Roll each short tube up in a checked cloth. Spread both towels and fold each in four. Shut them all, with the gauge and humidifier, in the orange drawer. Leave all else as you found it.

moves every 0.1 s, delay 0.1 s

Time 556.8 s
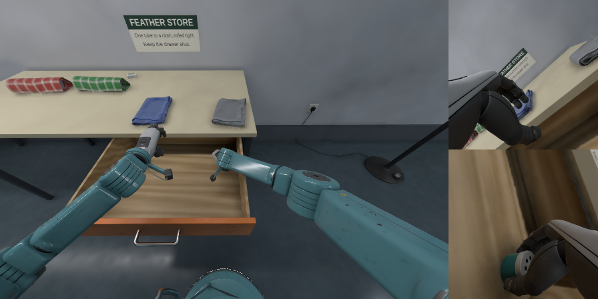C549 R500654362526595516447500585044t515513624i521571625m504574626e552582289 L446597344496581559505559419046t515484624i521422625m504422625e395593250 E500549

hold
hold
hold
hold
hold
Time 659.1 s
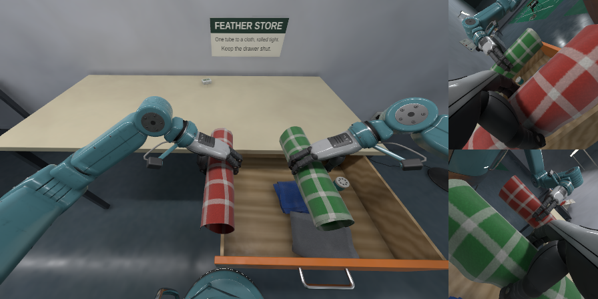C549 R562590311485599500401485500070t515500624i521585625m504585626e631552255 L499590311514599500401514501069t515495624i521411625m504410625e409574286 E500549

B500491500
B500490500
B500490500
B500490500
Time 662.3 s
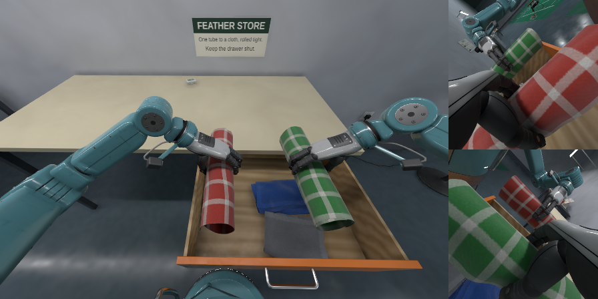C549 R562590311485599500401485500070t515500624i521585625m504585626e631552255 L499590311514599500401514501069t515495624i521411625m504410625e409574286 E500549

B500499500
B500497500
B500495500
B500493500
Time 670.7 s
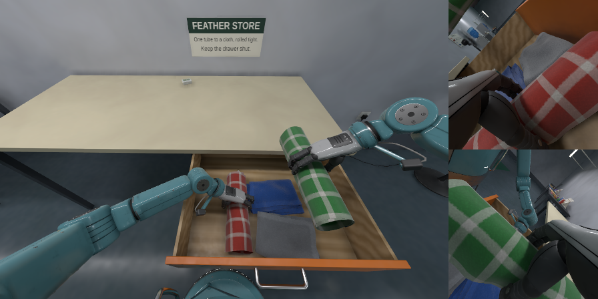C549 R562590311485599500401485500070t515500624i521585625m504585626e631552255 L515649307514599500401514501090t515506624i522401625m504401625e424596273 E500549

L499485500
L499484500
L499482500
L498480500
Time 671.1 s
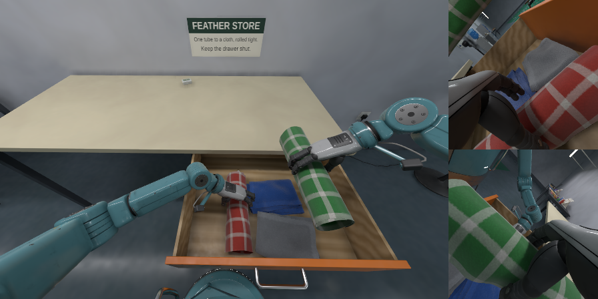C549 R562590311485599500401485500070t515500624i521585625m504585626e631552255 L514643308514599500401514502090t515506624i522401625m504401625e423594275 E500549

L498481500
L498482500
L498486500
L498490500
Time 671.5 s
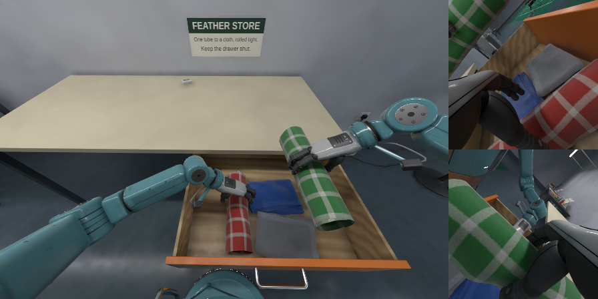C549 R562590311485599500401485500070t515500624i521585625m504585626e631552255 L514634307514599500401514502090t515506624i522401625m504401625e421592276 E500549

L499495500
hold
hold
R499500500 L496490500500498500500
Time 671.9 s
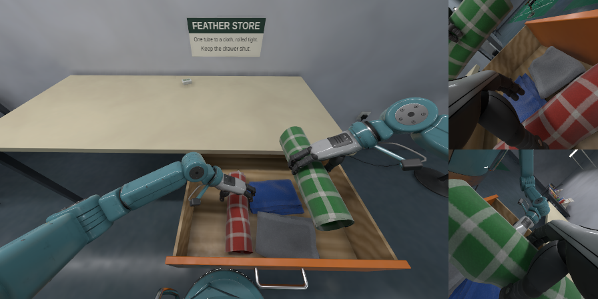C549 R562590311485599500401485500070t515500624i521585625m504585626e631552255 L513632307514599500401514502090t515506624i522401625m504401625e420592277 E500549

R498500499 L490479500500496500500
R496501499 L482469501500494500500
R493502499 L478464502500493500500
R490503499500501499500 L475463503500492500500
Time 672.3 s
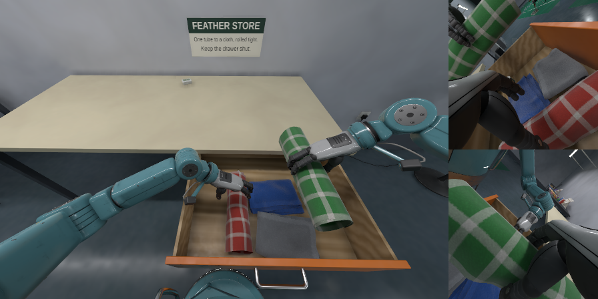C549 R561591310485599500401485500070t515500624i521585625m504585626e631552255 L509624308514599500401514496090t515506624i522401625m504401625e416589277 E500549

R488503498 L474466503500492500500
R487503498 L472469503500490499500
R485504499 L470473503500488499500
R480505499 L467476504501486498500
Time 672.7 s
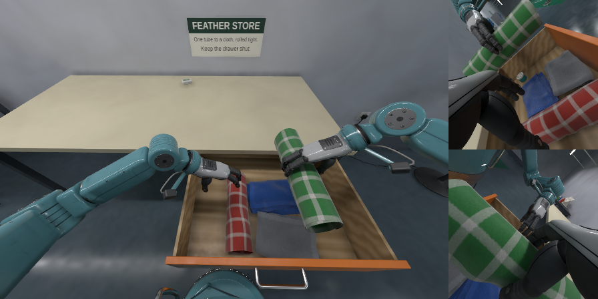C549 R556592310486599500401486501070t515500624i521585625m504585626e630553257 L498609309514599503402515484090t515506624i522401625m504401625e405584276 E500549

R475505499 L464477506502484497500
R470506498 L462478507502484496500
R466508498 L460479507502484496500e465480475
R464508499 L460481508502483496500
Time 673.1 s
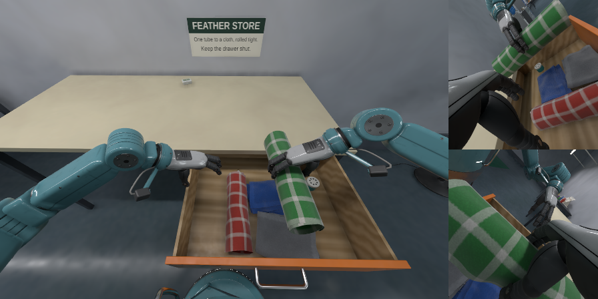C549 R546595309486599500401486501070t515500624i521585625m504585626e627557262 L483599311517598509409519463090t515506624i522401625m504401625e392579268 E500549

R462509498 L460483508502483496500
R462510498 L462485508502483496500
R462510498e479511521 L464485509502483497500
R464510499e479510520 L467488509502484497500
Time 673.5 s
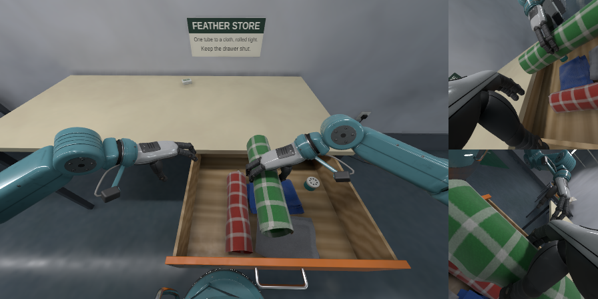C549 R530599309486599500401486501070t515500624i521585625m504585626e619563271 L466591315520597516423526442090t515506624i522401625m504401625e379569256 E500549

R466511499e478511518 L471490509502484496500
R468512499 L475492509503483497500
R469513499 L477493509504483498500
R469514499 L478493510505483498500
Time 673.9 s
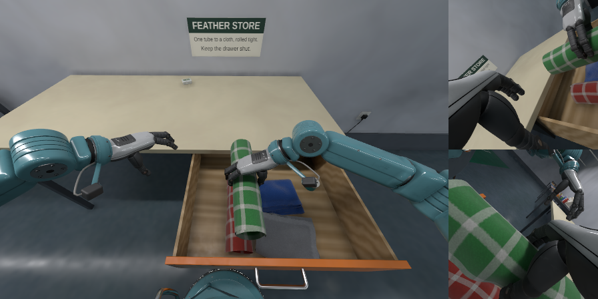C549 R515604308486599500401486501070t515500624i521585625m504585626e609568279 L454586319520595525440532426090t515506624i521401625m504401625e372561247 E500549

R468515500 L479493511505483498500
R468517500 L481495511504483498500
R469517500 L482496510504484499500
R473518499 L485496509505484499500
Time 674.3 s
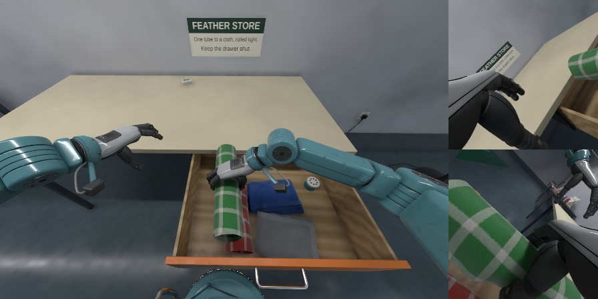C549 R502610308486599500401486501070t515500624i521585625m504585626e598574284 L444584324515592535461538416090t515506624i521401625m504401625e370559242 E500549

R476519499 L487496509505483498500
R482520500 L491498507504484498500
R487521500 L494499505503488499500
R491523500 L497500504502492500500
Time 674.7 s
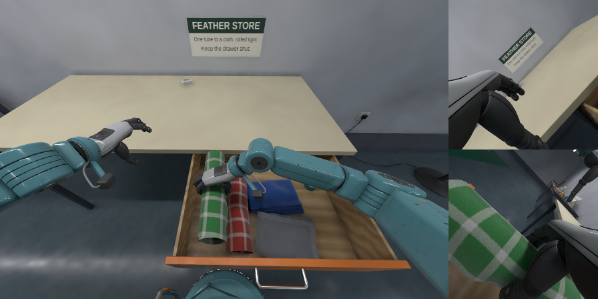C549 R491619308486599500401486501070t515500624i521585625m504585626e589579286 L438582328508589544483545412090t515506624i521401625m504401625e373565242 E500549

R494524500 L498500503502495500500
R496525500 L498501502501497500500
R497526500 L498501502501497500500
R497525500 L499500502501497500500
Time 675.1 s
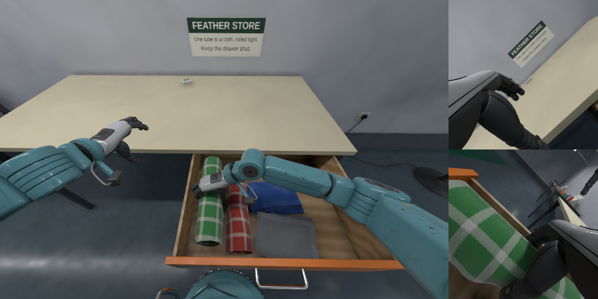C549 R488629308486599500401486501070t515500624i521585625m504585626e585583284 L437582329505588547491547412090t515506624i521401625m504401625e375569244 E500549

R498522500 L499500501501498500500
R499517500 L499500501501499500500
R500512500 L500500501501499500500
R500507500
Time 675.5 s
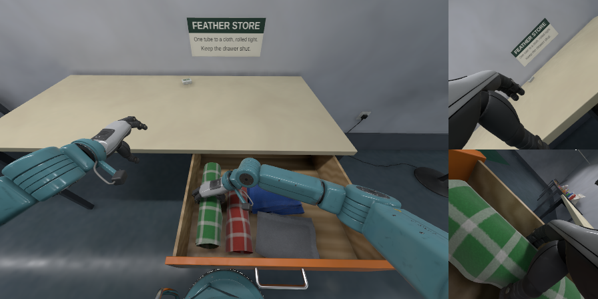C549 R487639308486599500401486501070t515500624i521585625m504585626e583587282 L436582330503588548494548413090t515506624i521401625m504401625e376571244 E500549

L500500500500499500500
hold
hold
hold
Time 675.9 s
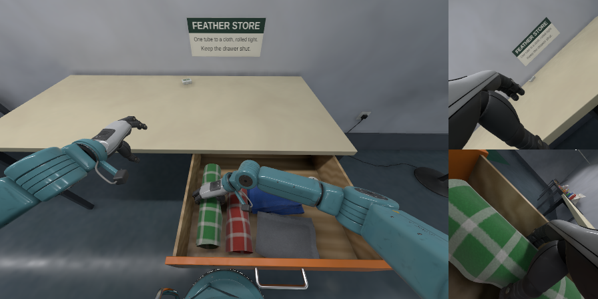C549 R487641308486599500401486501070t515500624i521585625m504585626e583588281 L436582330502587548495549413090t515506624i521401625m504401625e376572244 E500549

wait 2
R500502500
R501504500
R501505499
R501506500
R501506500
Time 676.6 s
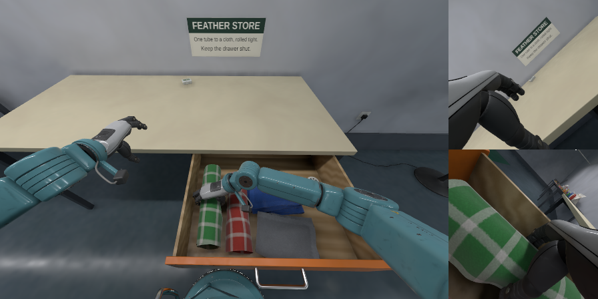C549 R488642308486599500401486501070t515500624i521585625m504585626e583588281 L436582330502587548495549413090t515506624i521401625m504401625e376572244 E500549

R500505500
R500505500
R500505500e500499501
R501505500e500499501
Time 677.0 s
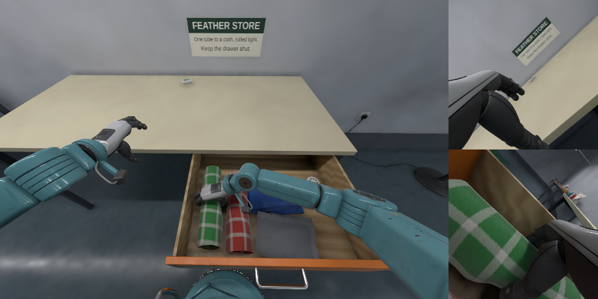C549 R488644308486599500401486501070t515500624i521585625m504585626e582589280 L436582330502587548495549413090t515506624i521401625m504401625e376572244 E500549

R501504500e500500499
R500505500e499501499
R500504500
R500504500
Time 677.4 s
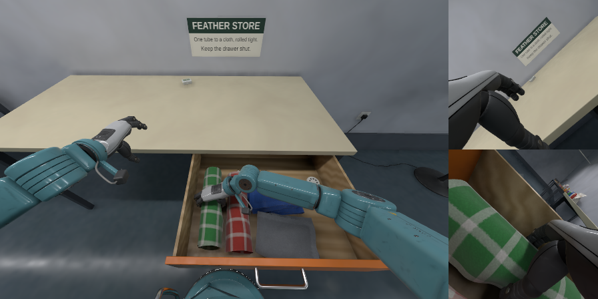C549 R488647308486599500401486501070t515500624i521585625m504585626e582589280 L436582330502587549495549413090t515506624i521401625m504401625e376572244 E500549

R500504500
R500505499
R500504500
R500504500
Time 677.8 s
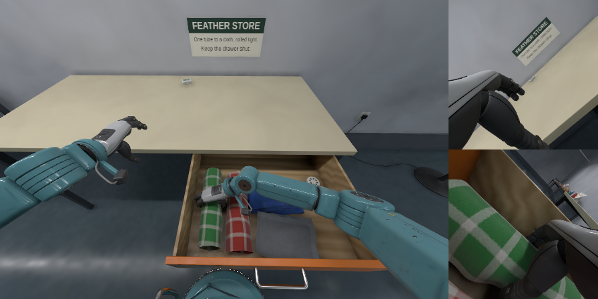C549 R488649308486599500401486501070t515500624i521585625m504585626e581589280 L436582330502587548495549413090t515506624i521401625m504401625e376572244 E500549

R500504500
R500504500
R500503500
R500503500
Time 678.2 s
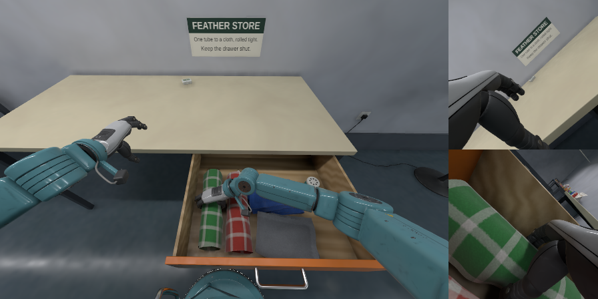C549 R488651308486599500401486501070t515500624i521585625m504585625e581590279 L436582330502587548495549413090t515506624i521401625m504401625e376572244 E500549

R500503500
R500502500
hold
hold
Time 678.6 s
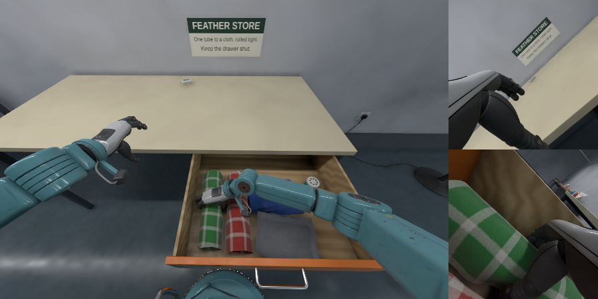C549 R488652308486599500401486501070t515500624i521585625m504585625e581590279 L436582330502587548495549413090t515506624i521401625m504401625e376572244 E500549

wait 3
R500500500t501515500i500491500m500495499
Rt500511500i500497500m500499499
Rt500504500i500504500m500504500
Rt500502500i500505500m500505500
Ri500504500m500504500
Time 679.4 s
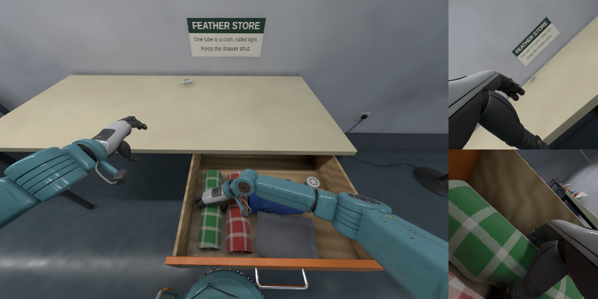C549 R488652308486599500401486501071t515502624i521588625m504588625e581591279 L436582330502587548495549413090t515506624i521401625m504401625e376572244 E500549

Rt500502500m500502500
Rt500498500i500504500m500504500
Rm500503500
Ri500502500
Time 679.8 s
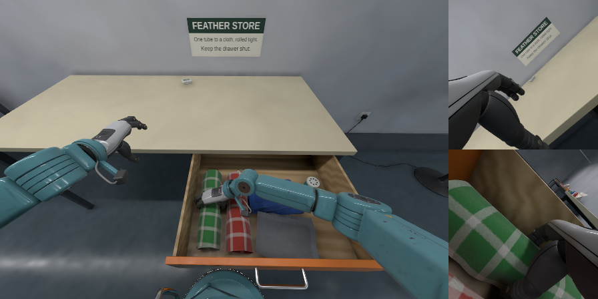C549 R488652308486599500401486501076t515502624i521593625m504593625e581591279 L436582330502587548495549413090t515506624i521401625m504401625e376572244 E500549

Rt500500501i500499500m500499500
Rt500496500i500503500m500503500
hold
Rt500497500
Rt500499500i501500500
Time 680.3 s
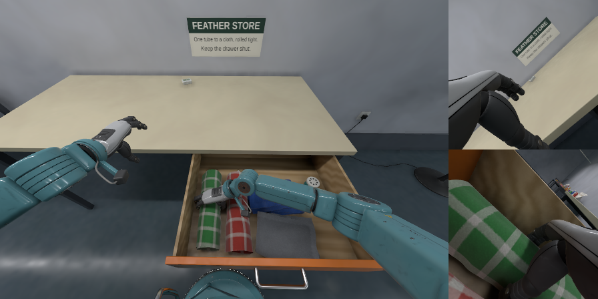C549 R488652308486599500401486501083t515498624i521596625m504596625e581591279 L436582330502587548495549413090t515506624i521401625m504401625e376572244 E500549

Rt500497500i500502500m500503500
Rt500498500
hold
Ri500501500
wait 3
R500498500
R500496500
R500493501
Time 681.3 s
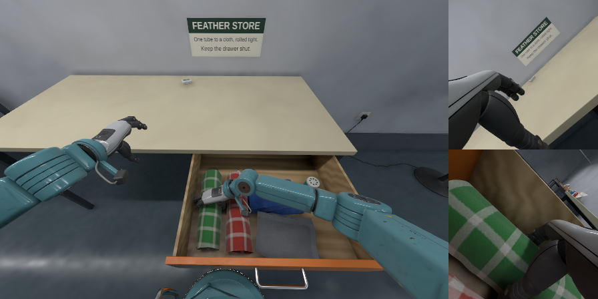C549 R488652308486599500401486501089t515495624i521599625m504599625e581590279 L436582330502587548495549413090t515506624i521401625m504401625e376572244 E500549

R500491501
R500489500
R500488500
R500487500
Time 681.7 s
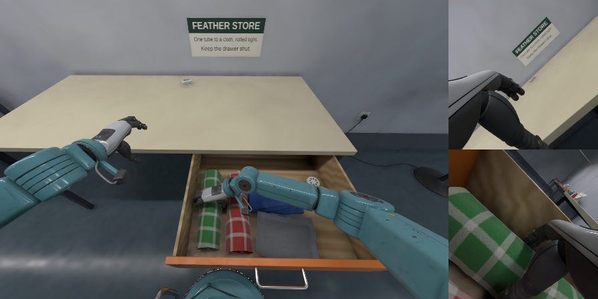C549 R488648308486599500401486501089t515495624i521599625m504599625e582589280 L436582330502587548495549413090t515506624i521401625m504401625e376572244 E500549

R501487500
R501485500
R500484500
R500482500
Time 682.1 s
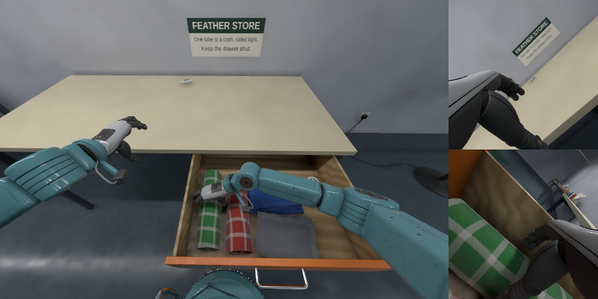C549 R488642308486599500401486501089t515495624i521599625m504599625e583588281 L436582330502587548495549413090t515506624i521401625m504401625e376572244 E500549

R501481500
R502482500
R502484500
R501488500
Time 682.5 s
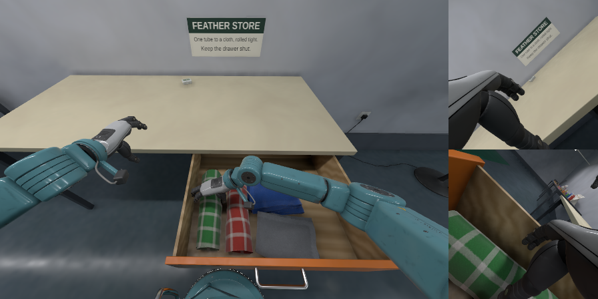C549 R489634308486599501401486501089t515495624i521599625m504599625e585585283 L436582330502587548495549413090t515506624i521401625m504401625e376572244 E500549

R501491500
hold
hold
hold
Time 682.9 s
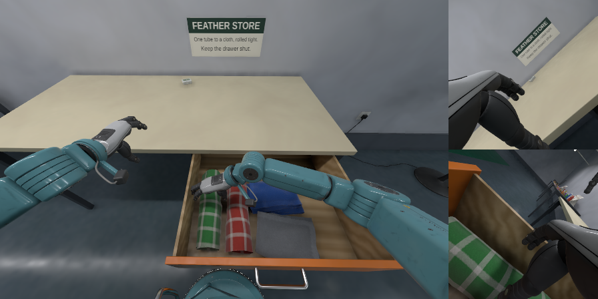C549 R489630308486599500401486501089t515495624i521599625m504599625e586584283 L436582330502587548495549413090t515506624i521401625m504401625e376572244 E500549

hold
R503489500500501501500
R508476501500503501500
R514465502500504500500
R518460503499504500500
